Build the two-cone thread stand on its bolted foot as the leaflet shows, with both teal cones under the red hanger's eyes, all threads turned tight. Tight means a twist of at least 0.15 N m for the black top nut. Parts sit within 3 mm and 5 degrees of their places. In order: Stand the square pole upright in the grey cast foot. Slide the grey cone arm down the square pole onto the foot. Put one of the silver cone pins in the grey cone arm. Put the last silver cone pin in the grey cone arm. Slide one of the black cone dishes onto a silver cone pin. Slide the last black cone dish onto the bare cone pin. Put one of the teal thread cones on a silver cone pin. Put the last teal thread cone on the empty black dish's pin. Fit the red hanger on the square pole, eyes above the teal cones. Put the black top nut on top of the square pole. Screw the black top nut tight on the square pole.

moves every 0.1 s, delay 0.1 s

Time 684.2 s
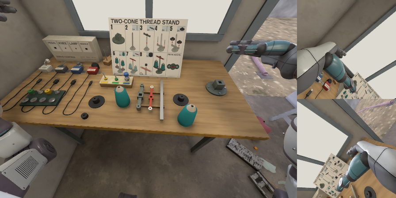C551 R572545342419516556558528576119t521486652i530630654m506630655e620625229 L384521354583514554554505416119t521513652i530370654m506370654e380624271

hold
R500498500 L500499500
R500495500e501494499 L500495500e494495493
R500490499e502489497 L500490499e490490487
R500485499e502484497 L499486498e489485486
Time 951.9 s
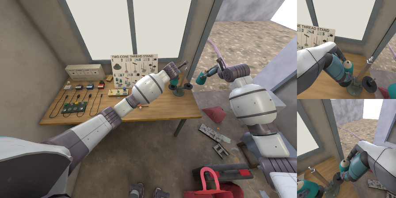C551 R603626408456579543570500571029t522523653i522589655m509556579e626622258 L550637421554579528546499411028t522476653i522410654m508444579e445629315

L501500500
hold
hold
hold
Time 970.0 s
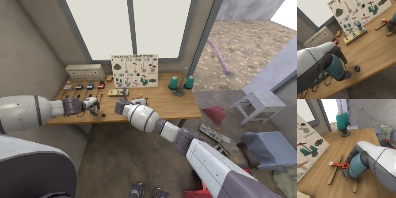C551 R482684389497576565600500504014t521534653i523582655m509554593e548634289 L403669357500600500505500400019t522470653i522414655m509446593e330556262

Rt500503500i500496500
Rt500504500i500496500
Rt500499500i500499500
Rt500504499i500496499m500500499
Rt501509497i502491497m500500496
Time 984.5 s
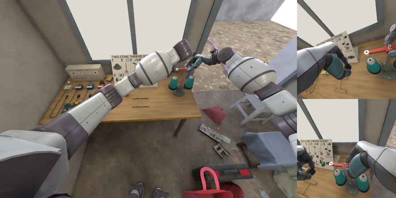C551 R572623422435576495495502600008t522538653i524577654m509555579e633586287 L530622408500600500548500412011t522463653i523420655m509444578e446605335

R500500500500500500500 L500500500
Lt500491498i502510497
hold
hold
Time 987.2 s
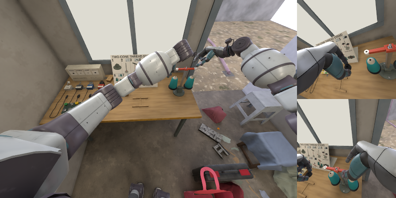C551 R587610422436576495495503600020t521530653i523586654m508554593e636580287 L530622408500600500548500412011t522463653i524420655m509444578e446605335

hold
hold
R509501497500504501500 L505492503500503500500
R523501491501511501500e519498477 L513479508500508500500e500477513
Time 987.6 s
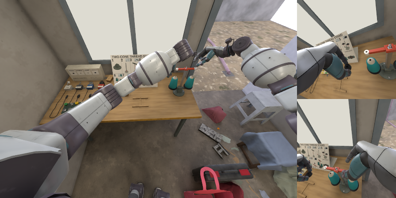C551 R587609422436576496496502600020t521530653i523586654m508554593e636580287 L531622408500600500547500412011t522463653i524420655m509444578e446605335

R536504486501516501500e527497464 L523467514500515500500e502464520
R542509482501519501500e527499460 L532462518501520499500e506461520
R539518483501518502500e523503462 L536470519500523499500e507461518
R533518487502515502500 L535479521500523499500e508467514
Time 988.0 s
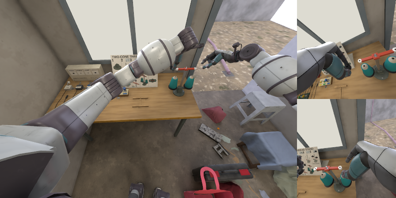C551 R602613418436576512520501598020t521530653i523586654m508554593e645579275 L541609414500600500526500403011t522463653i524420655m509444578e448593342

R525515492501512501500 L531489521500521498500e509479508
R518515493500509500500 L527501518500519498500
R511510495500506500500 L522507514500515498500
R505504498 L518507511501512498500
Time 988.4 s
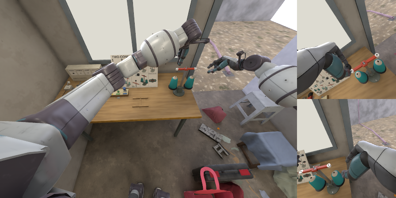C551 R612619414437574523535500594020t521530653i523586654m508554593e651580263 L554606422500600499497499400011t522463653i524420655m509444578e453583345

L511505507501508499500
hold
hold
hold
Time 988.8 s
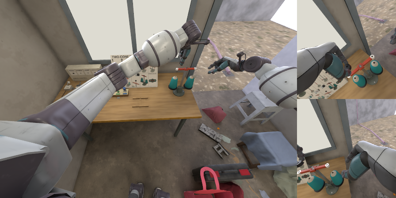C551 R613619414438574524536500593020t521530653i523586654m508554593e652580262 L558607425501600500488500401011t522463653i524420655m509444578e455582346

hold
L510502498
L520504496
L524504494
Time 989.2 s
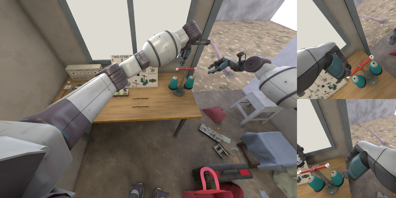C551 R613619414438574524536500593020t521530653i523586654m508554593e652580262 L560608424501600500488500401011t522463653i524420655m509444578e457583345

L521504495501500500500
L516504496
R499499500 L510504498
L505502499
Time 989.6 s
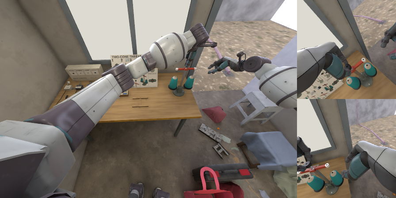C551 R612619414438574524536500593020t521530653i523586654m508554593e651580262 L568610422501600501488501401011t522463653i524420655m509444578e463583344

hold
hold
hold
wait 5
L500502500
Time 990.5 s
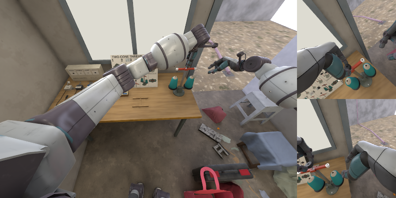C551 R613619414438574524536500593020t521530653i523586654m508554593e652580262 L569610422501600501488501401011t522463653i524420655m509444578e465583344

L500504501500501501500
hold
hold
L501501500
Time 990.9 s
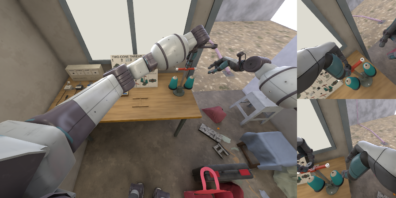C551 R612619414438574524536500593020t521530653i523586654m508554593e652580262 L569611422500600501487501401011t522463653i524420655m509444578e465583344

L500504500
L500506499
L500506500e498500501
L500505500
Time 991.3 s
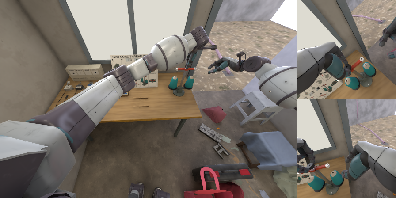C551 R612619414438574524536500593020t521530653i523586654m508554593e652580262 L569613422500600501487501401011t522463653i524420655m509444578e465584344

L500505500t502490498i501509498
L500503500
L500501500
hold
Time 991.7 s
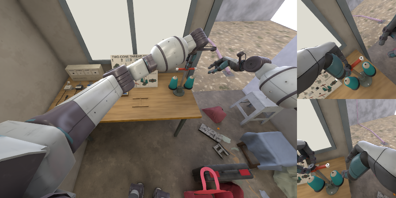C551 R612619414438574524536500593020t521530653i523586654m508554593e652580262 L569614422500600501487501401011t523463653i523420655m509444578e464584344

hold
Lt500495499i500505499
Lt500499500i500501500
Lt500501500i500499500
hold
Lt500501500i500499500
Lt500501500
Lt501504500i500496500
hold
Lt500504500i500498500m500501504
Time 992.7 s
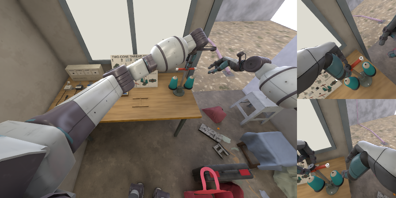C551 R612619414438574524536500593020t521530653i523586654m508554593e652580262 L569615422500600501487501401017t523467654i523416655m509444578e464584344

Lt499502500m500501507
Lt499500500i500501500m500500507
Lm500500508
Lm500501506
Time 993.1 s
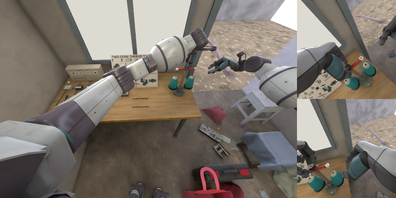C551 R612619414438574524536500593020t521530653i523586654m508554593e652580262 L569615422500600501487501401019t522469654i523415655m509445585e464584344

Lm500501505
Lm500500503
Li499500500m500500502
hold
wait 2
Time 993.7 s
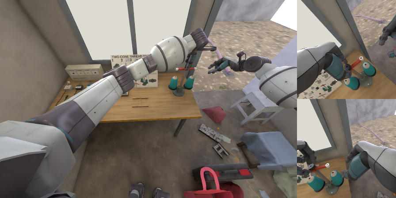C551 R612619414438574524536500593020t521530653i523586654m508554593e652580262 L569615422500600501487501401018t522469654i522415655m509446592e464584344

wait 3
L501501501
L501502501500499500500
L501502501
hold
hold
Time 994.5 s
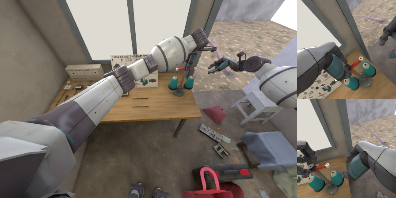C551 R612619414438574524536500593020t521530653i523586654m508554593e652580262 L569615423500600501488501401018t522469654i522415655m509446592e465584344

hold
Lt500495500i501505500
Lt500493500i501507500
Li501507500
Lt499500500
Lt500495498i501505498
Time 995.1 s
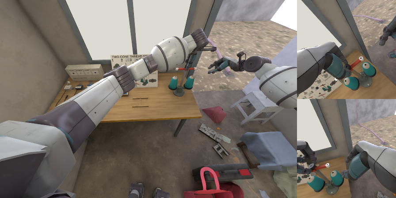C551 R612619414438574524536500593020t521530653i523586654m508554593e652580262 L569615423500600501488501401012t522465654i523420656m509446592e465584344

Lt500491497i501507497m500500497
Lt501488497i501509497m500501496
Lm500500496
Lm500500496
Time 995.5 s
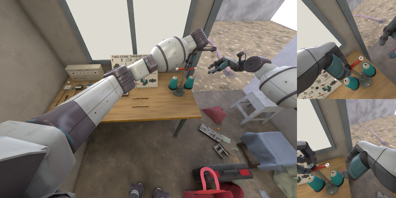C551 R612619414438574524536500593020t521530653i523586654m508554593e652580262 L569615423500600501488501401010t522464653i523421655m509446590e465584344

Lm500500496
Lm500500496
hold
Lm500500496
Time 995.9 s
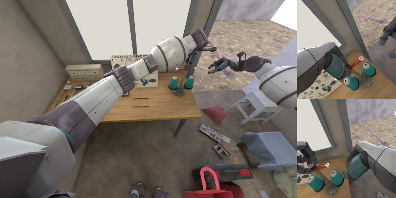C551 R612619414438574524536500593020t521530653i523586654m508554593e652580262 L569615423500600501488501401010t522464653i523420655m509446585e465584344

hold
Lm500500497
Lm500499498
hold
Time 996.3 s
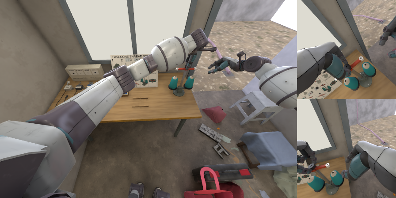C551 R612619414438574524536500593020t521530653i523586654m508554593e652580262 L569615423500600501488501401010t522464653i523420655m509446580e465584344

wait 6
Lt501495499i501504499m500500502
Lt500504500i500496500m500500503
Lt500505500i500495500m500500503
Lm500500503
Lm500500503
hold
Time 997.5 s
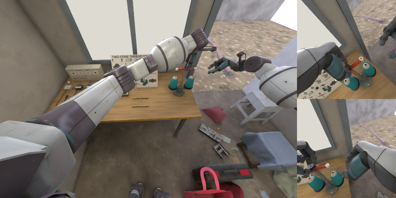C551 R612619414438574524536500593020t521530653i523586654m508554593e652580262 L569615423500600501488501401017t522468653i523416655m509445583e465584344

Lt500499500i500501500m500500502
Lt500495499i500506499
Lt501489498i501511498m500500502
Lt501486498i501514498
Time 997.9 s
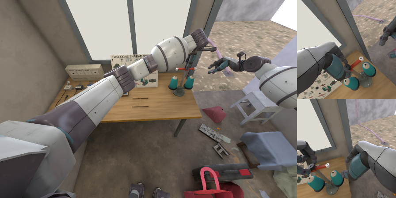C551 R612619414438574524536500593020t521530653i523586654m508554593e652580262 L569615423500600501488501401013t522466653i523419654m509445586e465584344

Lt498488498i502512498
Li503512498
Lt497488498i505512497
Lt496487498i505512497m500500501
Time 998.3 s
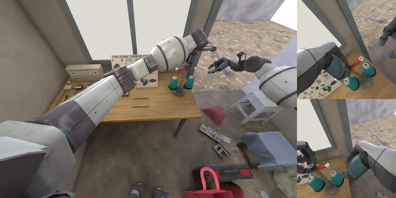C551 R612619414438574524536500593020t521530653i523586654m508554593e652580262 L569615423500600501488501401010t520464653i525421655m509445587e465584344

Lt495486497i505513496
Lt497485497i505514496
Lt498484498i504514497
Lt500484499i502514497
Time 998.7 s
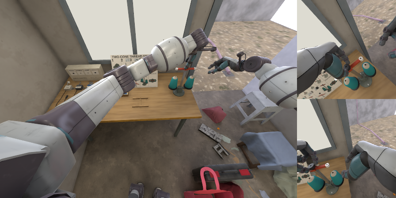C551 R612619414438574524536500593020t521530653i523586654m508554593e652580262 L569615423500600501488501401005t510460653i534424655m509445588e465584344

Li500513497
Lt497498500i503502500
Lt496502500i504499500
Li504497500
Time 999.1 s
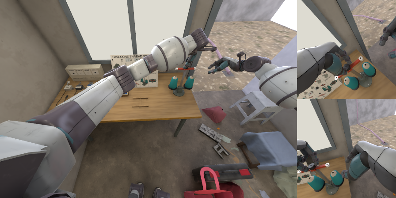C551 R612619414438574524536500593020t521530653i523586654m508554593e652580262 L569615423500600501488501401000t504456653i539428655m509445588e465584344

Lt501506500i499494500
Lt509509500i492491500
Lt515510500i485491500
Lt515507500i485494500
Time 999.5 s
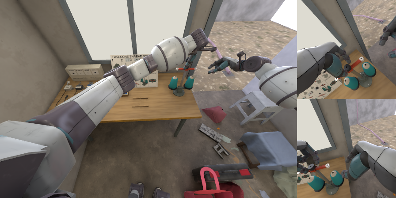C551 R612619414438574524536500593020t521530653i523586654m508554593e652580262 L569615423500600501488501401010t509463654i536420655m509445588e465584344

Lt510500499i491501499
Lt505492498i497508498
Lt503487498i500513498
Lt499488498i501513498
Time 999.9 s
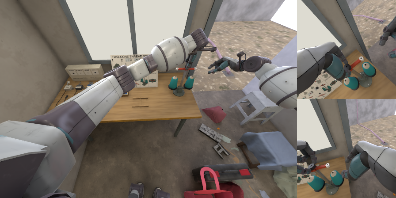C551 R612619414438574524536500593020t521530653i523586654m508554593e652580262 L569615423500600501488501401011t521464653i524420654m509445588e465584344

Li502512498
Lt498488498i504512497
Lt497487497i505512496
Lt496486497i505512496
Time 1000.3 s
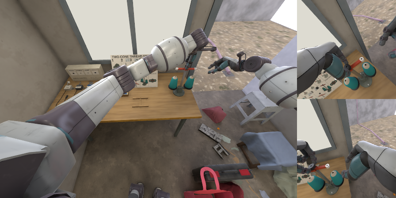C551 R612619414438574524536500593020t521530653i523586654m508554593e652580262 L569615423500600501488501401010t519463654i526421655m509445588e465584344

Lt496485498i505513497
Lt497484498i504514497
Lt499484498i503514497
Lt501485498i501514496
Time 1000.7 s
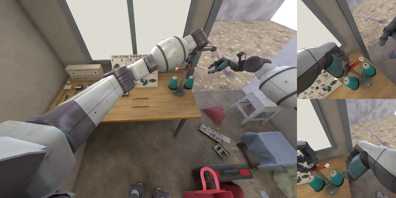C551 R612619414438574524536500593020t521530653i523586654m508554593e652580262 L569615423500600501488501401004t508459653i535425655m509445588e465584344

Lt497497500i503503500
Lt497500500i504500500
Lt496502500i504498500
Lt499503500i501496500
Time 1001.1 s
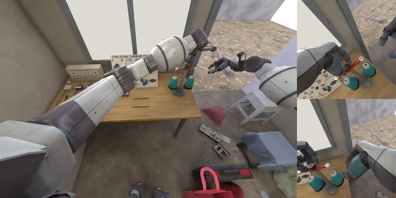C551 R612619414438574524536500593020t521530653i523586654m508554593e652580262 L569615423500600501488501401000t503457653i540428655m509445588e465584344

Lt506507500i495492500
Lt514510500i488491500
Lt517509500i485492500
Lt512504500i488498500
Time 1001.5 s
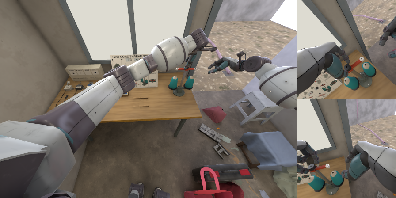C551 R612619414438574524536500593020t521530653i523586654m508554593e652580262 L569615423500600501488501401013t512465653i532418655m509445588e465584344

Lt507496499i494505499
Lt503489498i499511498
Lt502486498i501513498
Lt499488498i502512498
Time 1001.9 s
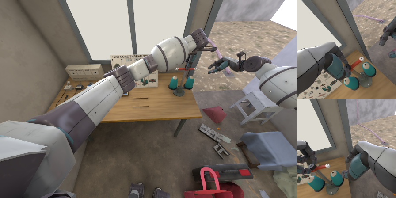C551 R612619414438574524536500593020t521530653i523586654m508554593e652580262 L569615423500600501488501401011t521464653i524420654m509445588e465584344

Lt498488498i503512497
Lt496488497i504512496
Lt496487497i505512496
Lt496485498i505513497
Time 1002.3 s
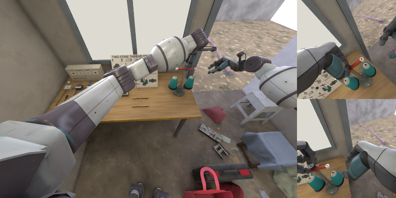C551 R612619414438574524536500593020t521530653i523586654m508554593e652580262 L569615423500600501488501401010t517463653i526422655m509445588e465584344

Lt497484498i505513497
Lt499484498i504514497
Lt500484498i502514496
Li500514496
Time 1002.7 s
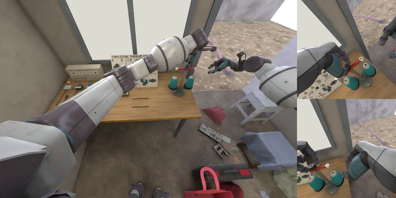C551 R612619414438574524536500593020t521530653i523586654m508554593e652580262 L569615423500600501488501401002t508458653i536425655m509445588e465584344

Lt497499500i503501500
Lt496502500i505498500
Lt497504500i503497500
Lt503506500i498494500
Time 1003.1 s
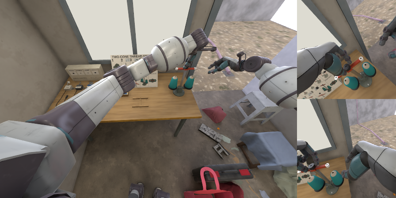C551 R612619414438574524536500593020t521530653i523586654m508554593e652580262 L569615423500600501488501401001t502457653i541427655m509445588e465584344

L500500500t510509500i490491500
Lt516509500i485491500
Lt515506500i486495500
Lt509499499i492502499
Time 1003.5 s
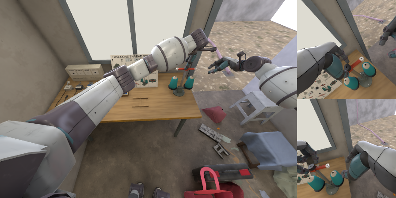C551 R612619414438574524536500593020t521530653i523586654m508554593e652580262 L569615423500600501488501401015t515466653i529417655m509445588e465584344

Lt504491499i497509499
Lt502487498i500513498
Lt499488498i502512498
Li503512497
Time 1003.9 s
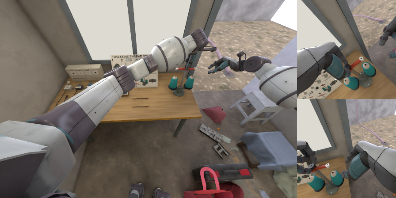C551 R612619414438574524536500593020t521530653i523586654m508554593e652580262 L569615423500600501488501401011t521463653i523420655m509445588e465584344

Lt498488497i504512497
Lt497487498i505512497
Lt496486498i505513497
Lt497485498i505514497
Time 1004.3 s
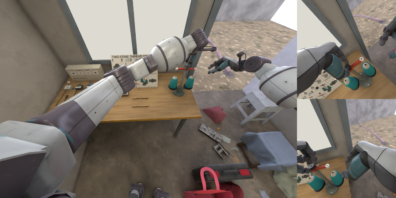C551 R612619414438574524536500593020t521530653i523586654m508554593e652580262 L569615423500600501488501401009t516462653i528421655m509445588e465584344

Lt498485498i504514497
Lt500484498i503514496
Lt501485498i500514496
Lt497497500i503503500
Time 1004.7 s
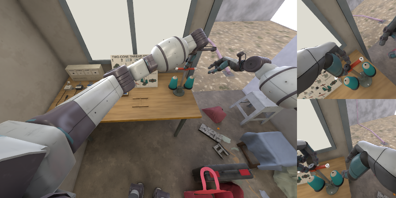C551 R612619414438574524536500593020t521530653i523586654m508554593e652580262 L569615423500600501488501401000t507456653i537427655m509445588e465584344

Lt496501500i504499500
Lt497502500i505497500
Lt500505500i500495500
Lt507508500i493492500
